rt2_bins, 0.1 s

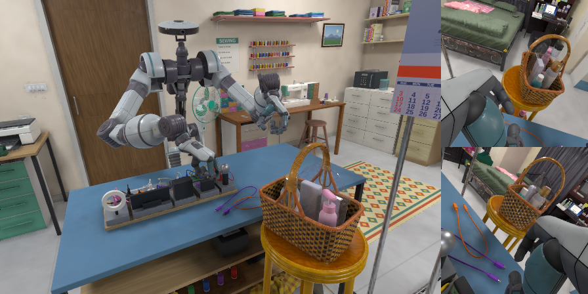R 852 -193 126, 12 7 -99, 89 43 14, 9, tips 24 37 134, 26 79 135, 9 54 93. L 857 76 271, 12 -65 -75, -88 -41 22, 9, tips 24 -37 133, 26 -79 135, 9 -54 93. Base. Camera 1637 -511 576, -84 40 -35, 45 89 -4

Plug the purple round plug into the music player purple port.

0 128 128 114 128 127 126 236 128 128 128 128 128 128 128 128 128 129 127 128 128 128 128 234 128 128 128 128 128 128 128 128 128 128 128 128
